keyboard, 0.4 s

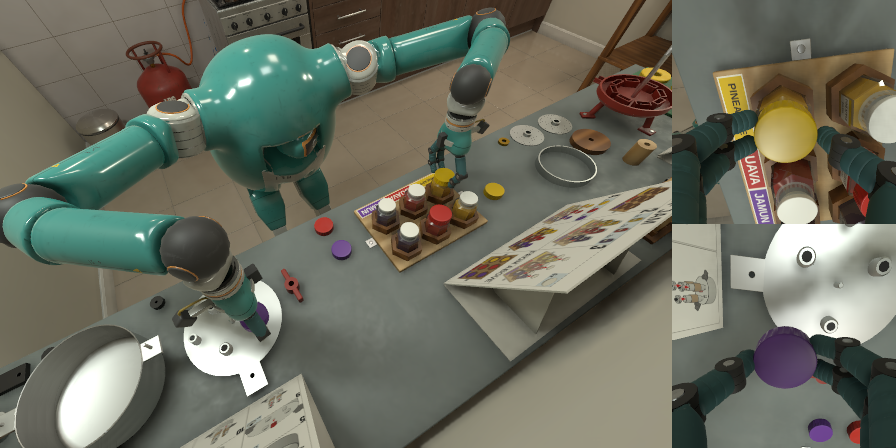R -178 522 176, -1 100 0, -63 0 78, 40, tips 0 -29 145, 12 28 145, -12 28 147. L 242 572 546, 1 100 -3, 33 -3 -94, 46, tips 0 35 145, 12 -29 146, -12 -29 146. Base. Camera 1464, -5 82 58, 100 6 0

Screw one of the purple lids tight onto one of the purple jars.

R> d85 f3 w57 q10 x15 L> d12 r23 w1 q8 z15 thumb 0 4 0 index 0 -8 0 middle 0 -9 0
